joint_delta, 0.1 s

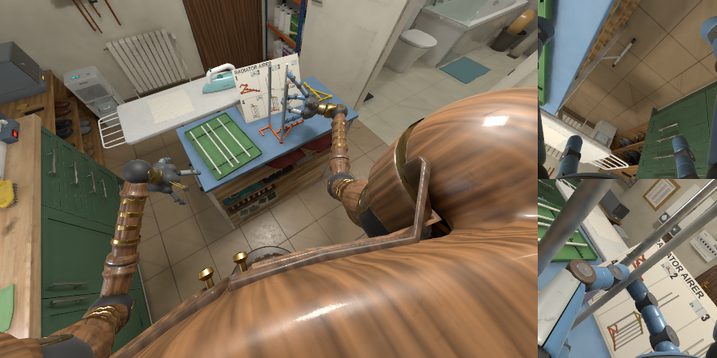R joints 48 28 -16 69 96 -81 6, 791 -434 226, 67 74 0, 74 -67 0, 2, tips 0 -10 177, 140 0 162, 0 11 177, -140 0 162. L joints 69 29 -88 119 23 -95 29, 641 210 100, 38 -7 -92, -92 2 -38, 195, tips 0 110 179, 110 0 179, 0 -110 179, -110 0 179. Torso joints 488. Base. Camera 96 -28 854, 43 -20 -88, -42 -91 0

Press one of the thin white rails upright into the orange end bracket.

R500498499504496502504498t500531476i493500505m500457461r508500506 B500500500
